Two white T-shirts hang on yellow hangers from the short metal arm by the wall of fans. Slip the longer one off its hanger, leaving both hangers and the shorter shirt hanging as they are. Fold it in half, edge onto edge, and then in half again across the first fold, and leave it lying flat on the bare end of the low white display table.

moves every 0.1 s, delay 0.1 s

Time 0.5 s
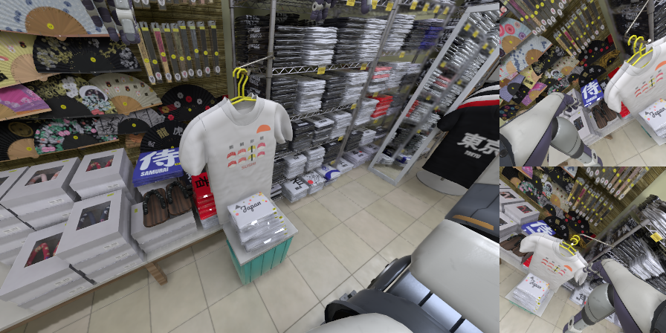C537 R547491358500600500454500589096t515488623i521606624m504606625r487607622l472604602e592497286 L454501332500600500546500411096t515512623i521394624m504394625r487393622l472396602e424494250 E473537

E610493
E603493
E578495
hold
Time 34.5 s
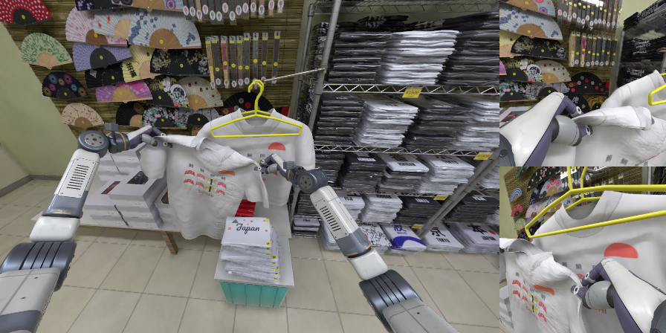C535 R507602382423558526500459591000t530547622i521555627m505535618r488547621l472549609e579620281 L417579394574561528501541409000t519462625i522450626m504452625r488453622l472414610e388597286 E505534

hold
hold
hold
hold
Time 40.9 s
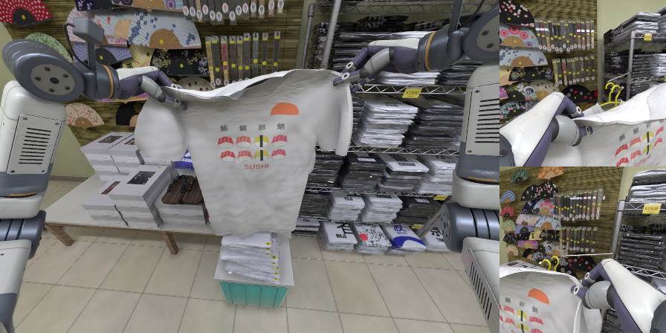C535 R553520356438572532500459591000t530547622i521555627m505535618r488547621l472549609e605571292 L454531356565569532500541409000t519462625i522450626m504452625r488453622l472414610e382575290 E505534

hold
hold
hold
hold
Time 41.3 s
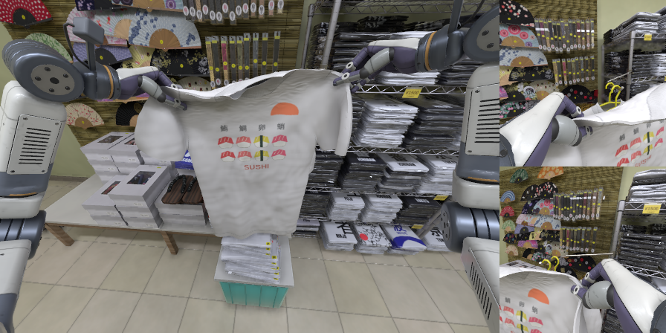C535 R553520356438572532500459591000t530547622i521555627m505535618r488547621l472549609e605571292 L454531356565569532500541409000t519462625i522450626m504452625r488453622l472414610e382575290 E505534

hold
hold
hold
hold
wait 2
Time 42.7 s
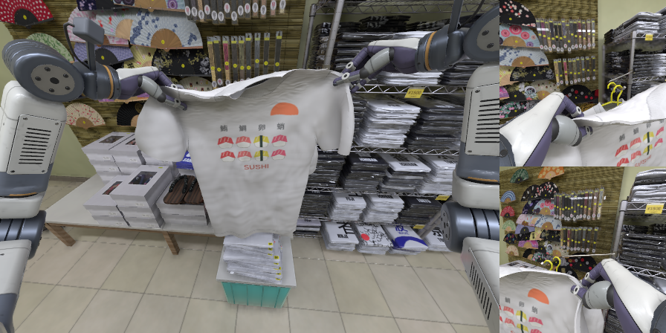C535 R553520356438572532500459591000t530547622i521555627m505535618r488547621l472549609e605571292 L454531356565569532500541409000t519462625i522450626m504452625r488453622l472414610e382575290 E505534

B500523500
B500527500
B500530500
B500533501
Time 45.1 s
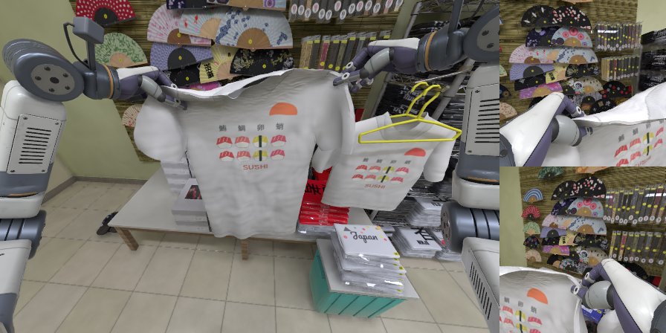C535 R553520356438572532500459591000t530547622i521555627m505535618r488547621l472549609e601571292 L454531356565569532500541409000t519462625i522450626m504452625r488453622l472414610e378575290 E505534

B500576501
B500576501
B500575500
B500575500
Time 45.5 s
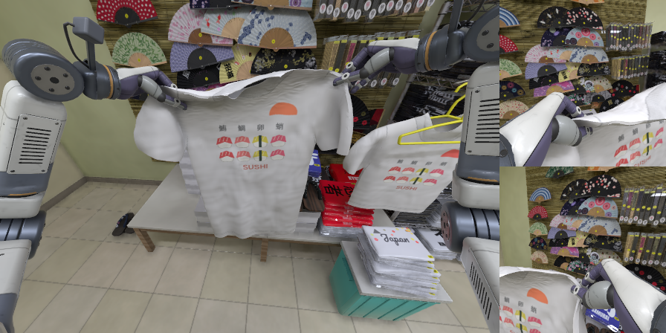C535 R553520356438572532500459591000t530547622i521555627m505535618r488547621l472549609e605571292 L454531356565569532500541409000t519462625i522450626m504452625r488453622l472414610e382575290 E505534

R502500499500500500500 B501576500
B501576501
R499500501 B500574501
B500573501
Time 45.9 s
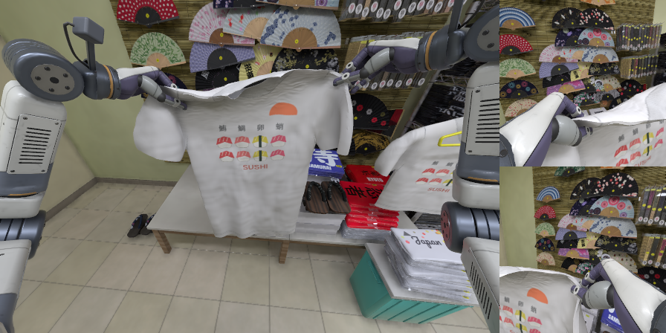C535 R553520356438572532500459591000t530547622i521555627m505535618r488547621l472549609e605571292 L454531356565569532500541409000t519462625i522450626m504452625r488453622l472414610e382575290 E505534

B500573500
B500572500
B500570500
B500569501
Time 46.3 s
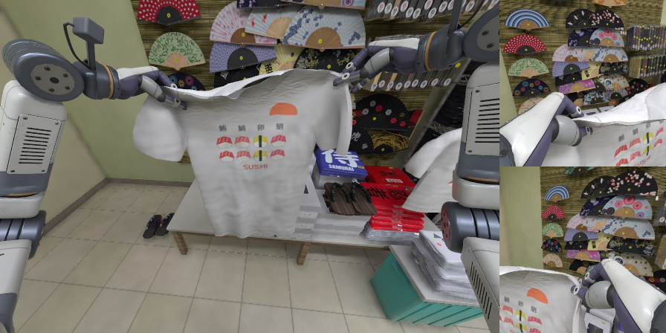C535 R553520356438572532500459591000t530547622i521555627m505535618r488547621l472549609e605571292 L454531356565569532500541409000t519462625i522450626m504452625r488453622l472414610e382575290 E505534

B501567501
B501564500
B500563500
B500561500
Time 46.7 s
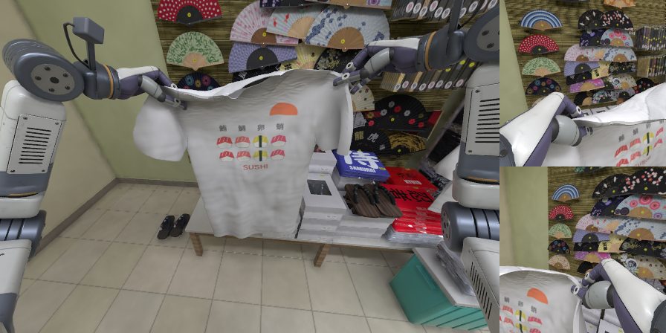C535 R553520356439572532500459591000t530547622i521555627m505535618r488547621l472549609e605571292 L454531356565569532501541409000t519462625i522450626m504452625r488453622l472414610e383575290 E505534

B500558501
B500556501
B501554500
B501551500
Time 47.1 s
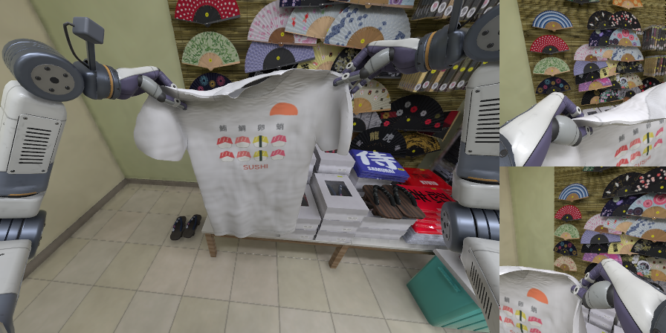C535 R553520356438572532500459591000t530547622i521555627m505535618r488547621l472549609e605571292 L454531356565569532500541409000t519462625i522450626m504452625r488453622l472414610e382575290 E505534

B500548500
B500546500
B500542500
B500539501
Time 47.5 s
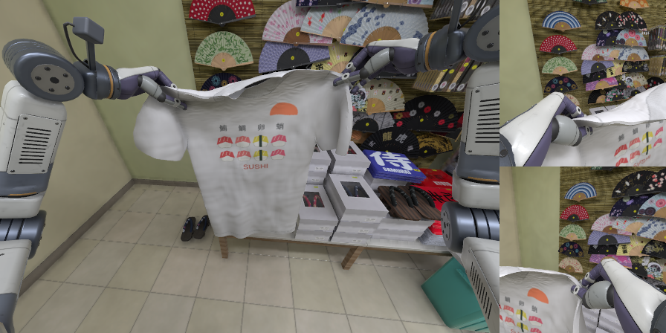C535 R553520356439572532500459591000t530547622i521555627m505535618r488547621l472549609e605571292 L454531356565569532500541409000t519462625i522450626m504452625r488453622l472414610e382575290 E505534

B501536501
B501532500
B500529500
B500525500
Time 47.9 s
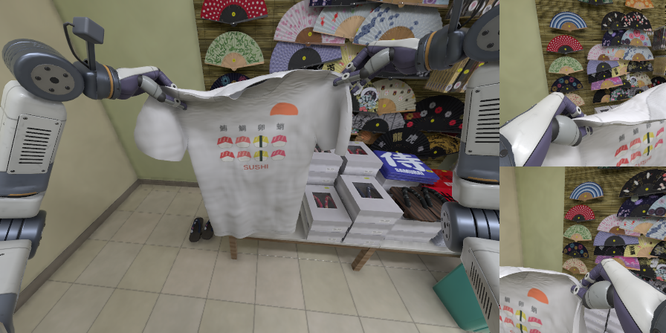C535 R553520356439572532500459591000t530547622i521555627m505535618r488547621l472549609e605571292 L454531356565569532500541409000t519462625i522450626m504452625r488453622l472414610e382575290 E505534

B500522500
B500518500
B500515500
B500511500
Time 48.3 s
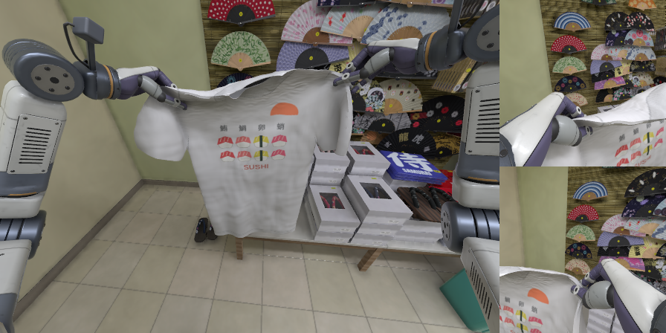C535 R553520356439572532500459591000t530547622i521555627m505535618r488547621l472549609e605571292 L454531356565569532500541409000t519462625i522450626m504452625r488453622l472414610e382575290 E505534

B500507500
B500504500
hold
hold
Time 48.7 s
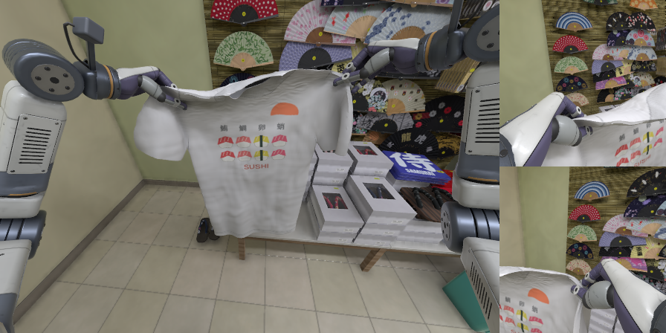C535 R553520356439572532500459591000t530547622i521555627m505535618r488547621l472549609e605571292 L454531356565569532500541409000t519462625i522450626m504452625r488453622l472414610e382575290 E505534

hold
hold
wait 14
R500501500
R500504500e500504500 L500503500e500504500
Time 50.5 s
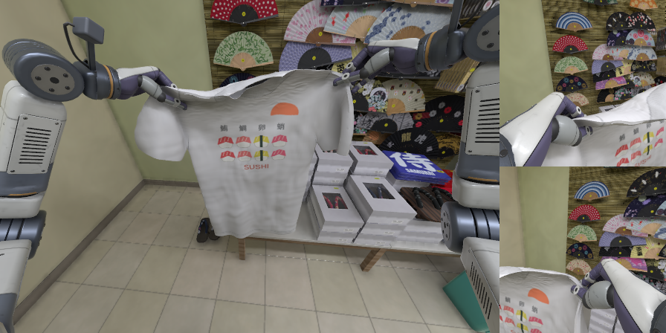C535 R553520356438572532500459591000t530547622i521555627m505535618r488547621l472549609e605571292 L454531356565569532500541409000t519462625i522450626m504452625r488453622l472414610e382575290 E505534

R500507500e500508500 L500508500e500508500
R501511500e500512500 L500512500e500512500
R500515500e500515500 L500515500e500515500
R500519500e500519500 L499518500e500518500
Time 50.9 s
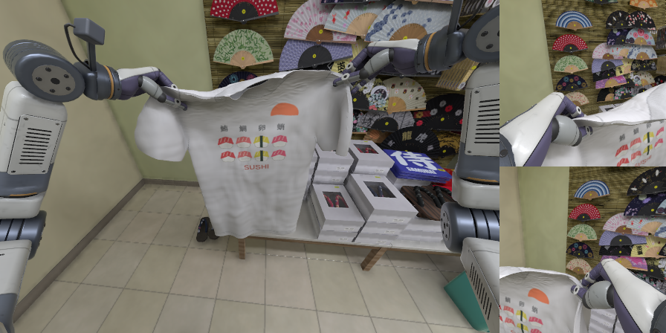C535 R553520356438572532500459591000t530547622i521555627m505535618r488547621l472549609e605571292 L454531356565569532500541409000t519462625i522450626m504452625r488453622l472414610e382575290 E505534

R500522500e500522500 L499522500e499522499
R501525500e501525499 L499525500e499524498
R501525500e501524498 L500525500e499524498
R501522500e501521499 L500521499e499521499
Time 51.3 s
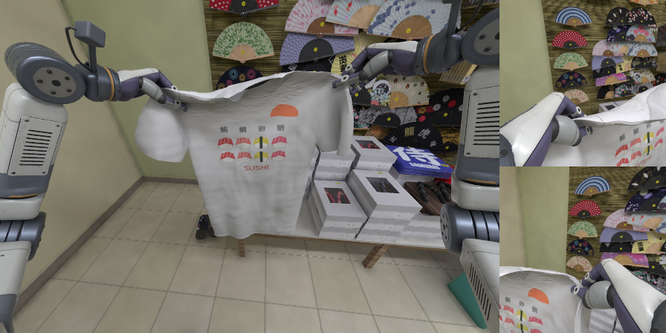C535 R553522356439572532500459591000t530547622i521555627m505535618r488547621l472549609e605571292 L454532356565569532500541409000t519462625i522450626m504452625r488453622l472414610e382575290 E505534

R500521500e500521500 L500521499e499521500
R500521499e500522500 L500523500e500522500
R500521500e500521500 L499521501e500521500
R500521500e500521500 L500521500e500521500
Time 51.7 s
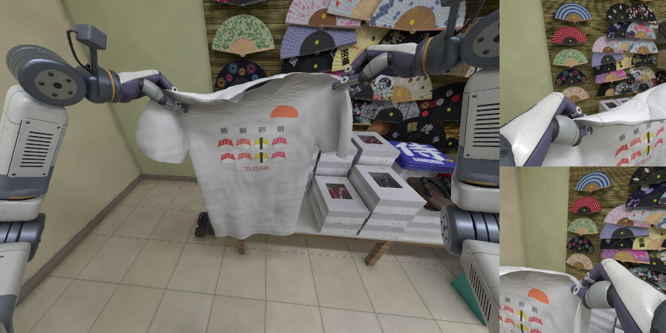C535 R553522356438572532500459591000t530547622i521555627m505535618r488547621l472549609e605572291 L454533356565569532501541409000t519462625i522450626m504452625r488453622l472414610e382575289 E505534

R500520500e500520500 L500520499e500521500
R500519500e500520500 L500520500e500520500
R500519500e500519500 L499519500e500519500
R501519500e500520500 L499520500e500520500
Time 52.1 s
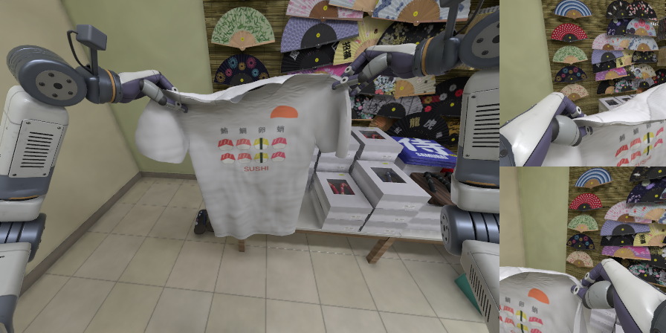C535 R553522356438572532500459591000t530547622i521555627m505535618r488547621l472549609e605572291 L454533356565569532500541409000t519462625i522450626m504452625r488453622l472414610e382576289 E505534

R501520499e500520500 L500520500e500520500
R500520499e500520500 L500520500e500520500
R500519500e500519500 L500519500e500519500
R500519500e500519500 L499519499e500519500
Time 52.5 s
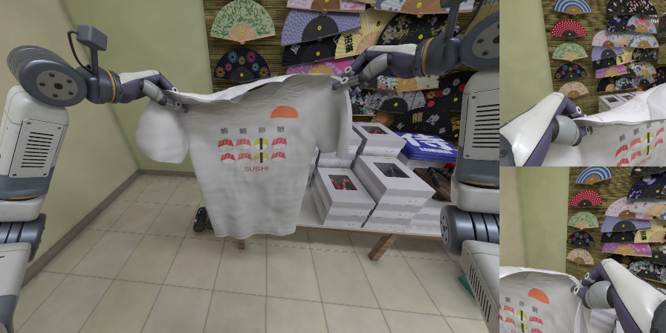C535 R553522356438572532500459591000t530547622i521555627m505535618r488547621l472549609e605572291 L454533356565569532501541409000t519462625i522450626m504452625r488453622l472414610e382576289 E505534

R500519500e500520500 L500520500e500520500
R500519500e500519500 L500519500e500519500
R501517500e500518500 L500517500e500518500
R501516500e500517500 L499516500e500517500
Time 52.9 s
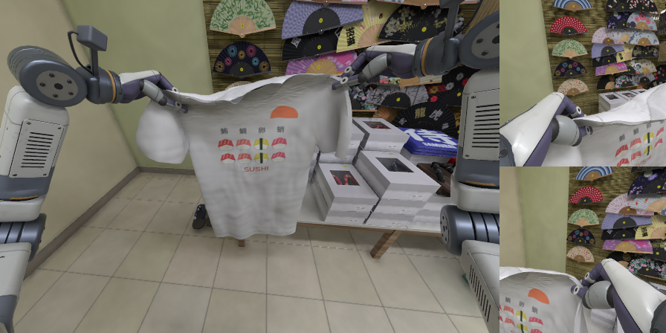C535 R553522356438572532500459591000t530547622i521555627m505535618r488547621l472549609e605573291 L454533356565569532500541409000t519462625i522450626m504452625r488453622l472414610e382577289 E505534

R500518499e500518500 L500518499e499518500
R500522500e500521500 L500522500e499521500
R500524500e500524500 L500524500e500524500
R501522500e500522500 L499522500e500523500
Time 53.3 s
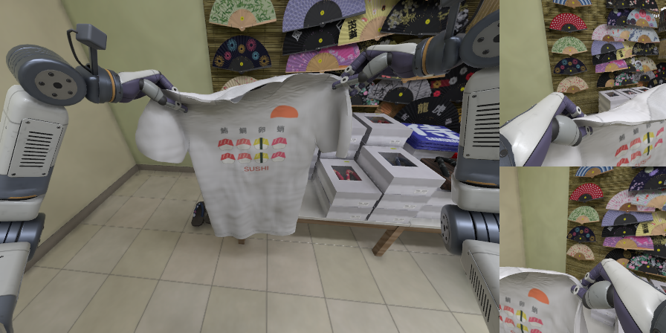C535 R553522356438572532500459591000t530547622i521555627m505535618r488547621l472549609e605573291 L454533356565569532500541409000t519462625i522450626m504452625r488453622l472414610e382576289 E505534

R500520500e500521500 L499520500e500521500
R500519500e500519500 L500519500e500520500
R500519500e500519500 L500519500e500519500
R501519500e500520500 L500519500e500520500
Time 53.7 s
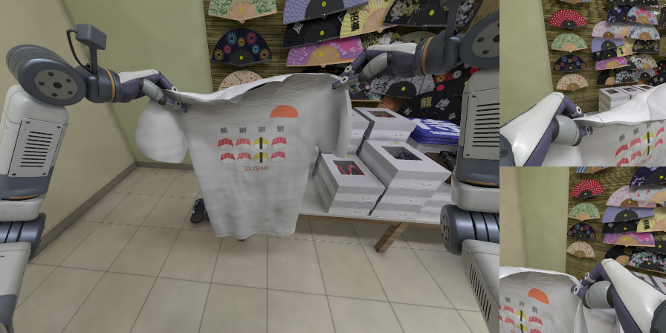C535 R553522356438572532500459591000t530547622i521555627m505535618r488547621l472549609e605572291 L454533356565569532500541409000t519462625i522450626m504452625r488453622l472414610e382576289 E505534

R501520500e500520500 L499520500e499520500
R500522500e500522500 L500522500e500522500
R500522499e500522500 L500522499e500522500
R500522500e500522500 L500522499e500522500
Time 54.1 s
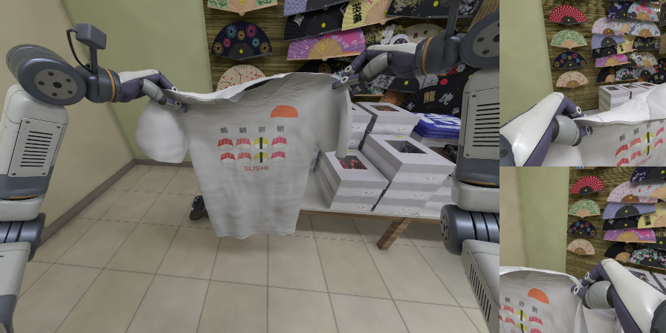C535 R553522356438572532500459591000t530547622i521555627m505535618r488547621l472549609e605571291 L454533356565569532500541409000t519462625i522450626m504452625r488453622l472414610e382575289 E505534

R500522500e500522500 L499522500e500522500
R500521500e500521500 L499521500e500522500
R501520500e500520500 L500520500e500520500
R501519499e500519500 L500519500e500519500
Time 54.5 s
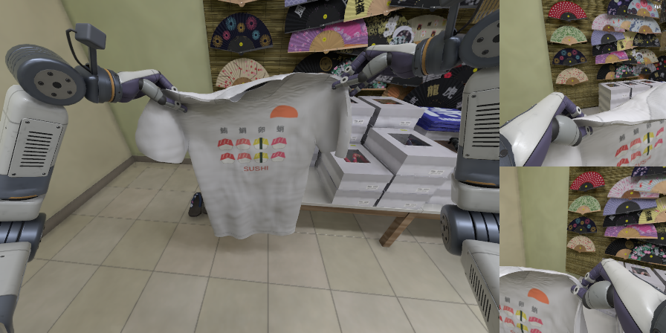C535 R553522356438572532500459591000t530547622i521555627m505535618r488547621l472549609e605572291 L454533356565569532501541409000t519462625i522450626m504452625r488453622l472414610e382576289 E505534

R500519500e500519500 L500520500e500519500
R500517500e500518501 L500518500e500518501
R500514500e499515502 L500514500e502517503
R500510500e499511501 L499510500e502512503
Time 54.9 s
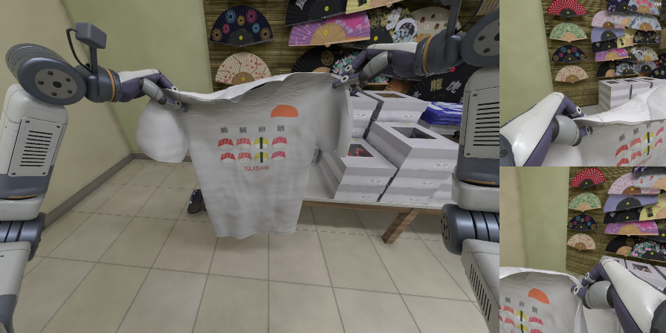C535 R553521356438572532500459591000t530547622i521555627m505535618r488547621l472549609e605571292 L454532356565569532500541409000t519462625i522450625m504452625r488453622l472414610e382575290 E505534

R500506500e499507501 L500506500
hold
R501501499
hold
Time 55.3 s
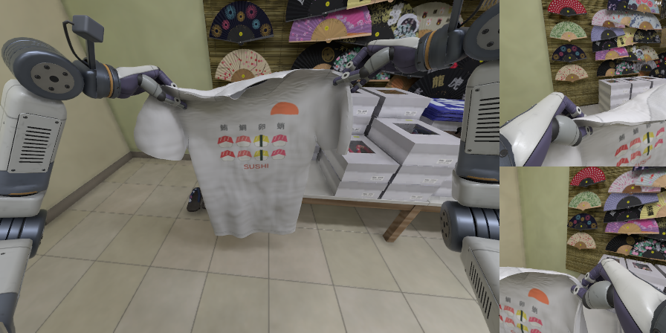C535 R553520356438572532500459591000t530547622i521555627m505535618r488547621l472549609e605571292 L454531356565569532501541409000t519462625i522450625m504452625r488453622l472414610e382575291 E505534

hold
hold
R503501505 L502501506500501500500
R507502510 L506503514501502500500
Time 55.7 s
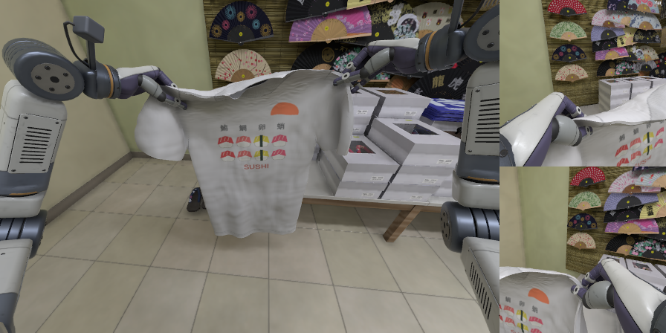C535 R553520356438572532500459591000t530547622i521555627m505535618r488547621l472549609e605571292 L454531356565569532500541409000t519462625i522450625m504452625r488453622l472414610e382575291 E505534

R512505518501501500500 L512505527501504501500
R516506524 L515506535501505502500
R519507529501501500500 L518507543501506502500
R520507532502501500500 L519508547501506502500
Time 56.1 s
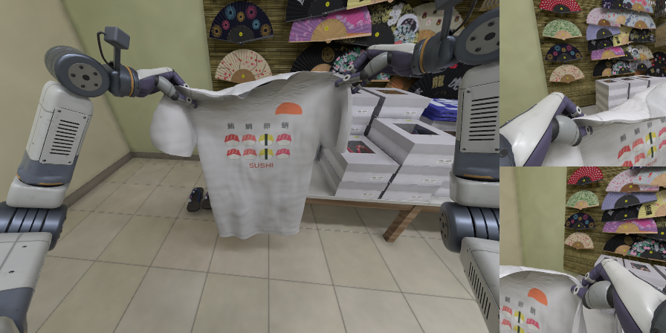C535 R558522364439572533500459591000t530547622i521555627m505535618r488547621l472549609e604571292 L459533367565570528494542409000t519462625i522450626m504452625r488453622l472414610e388576296 E505534

R518507536503503500500 L518508549503504502500
R516507539505504499500 L516507549505501501500
R512506542508506498500 L512506550508497501500
R508506546510507498500 L508506550511494501500
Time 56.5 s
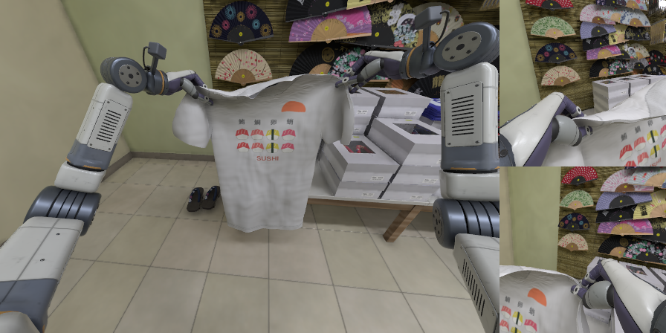C535 R565524380441571538503454589000t530547622i521555627m505535618r488547621l472549609e602571294 L466536387565570528489545412000t518462625i522450626m504452626r488453622l472414610e400575304 E505534

R506506549512509498500 L506506550513492501500
R504507550513509497500 L505507551513490500500
R504508550513510497500 L505508551513489500500
R504509551513511497500 L505509551513489501500
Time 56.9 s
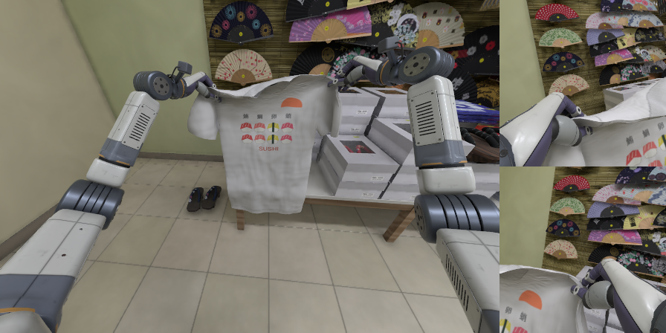C535 R568527403450565557511439579000t530546622i521555627m505535618r488547621l472549609e594571299 L469539411560564548499561420000t519462625i522450625m504452626r488453622l472414610e412575310 E505534

R503510551513511497500 L504511550513489502500
R503511549512511496500 L505511549513489501500
R503511546511511497500 L505511547512489501500
R503510542510510497500 L504510542511490501500
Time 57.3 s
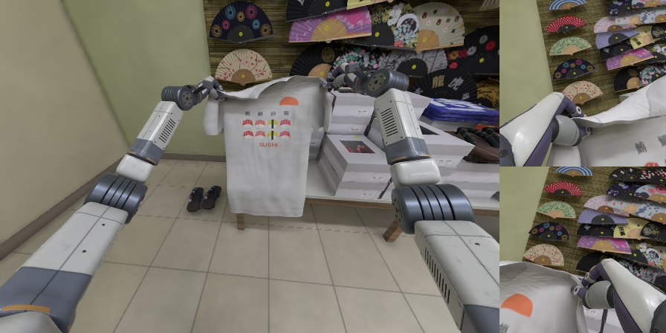C535 R569531421460558572518428567000t530546622i521554627m505535618r488547621l472549609e587569302 L471542429552557564506572430000t519462625i522450625m504452626r488453622l472414610e422574314 E505534

R502508532509508498500 L502508532509492501500
R502505522506506498500 L501506522506494501500
R501502511 L500502512
L499500505502498500500
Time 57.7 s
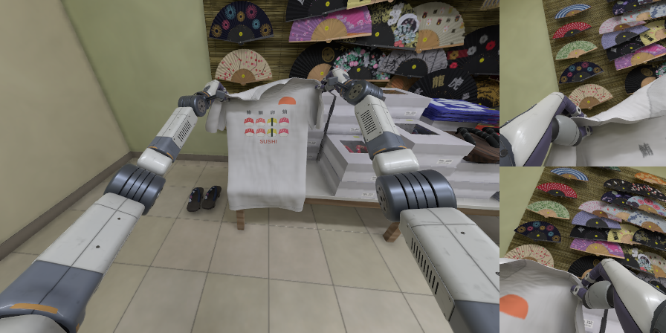C535 R570534433469551580521422558000t530546622i521554627m505535618r488547621l472549609e578563305 L472545441544551573511578439000t519462625i522450625m504452626r488453622l472414610e433569316 E505534

R501499500501501501500
L499500500
hold
hold
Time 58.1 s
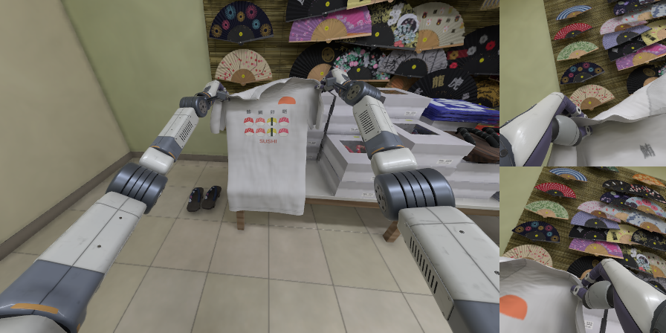C535 R570534433470550581522421558000t530546622i521554627m505535618r488547621l472549609e577563306 L471545442544550575512579440000t519462625i522450625m504452626r488453622l472414610e434569316 E505534

hold
R500504500e502503500 L499504500e497502500
R500511500e501509500 L499511500e497509500
R501519500e501518500 L499519500e498517500
